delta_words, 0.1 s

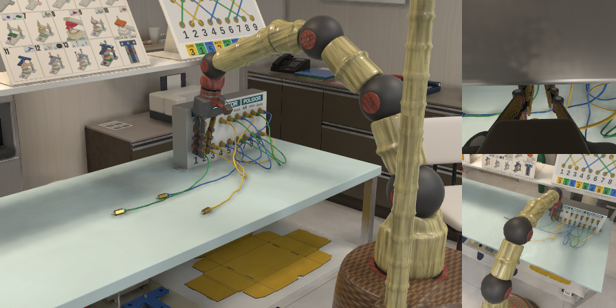R -87 577 1860, -14 98 13, 68 0 73, 23. Base. Camera 1467, 0 30 95, 100 0 0

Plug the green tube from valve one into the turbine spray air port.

R right 0 tipaway 0
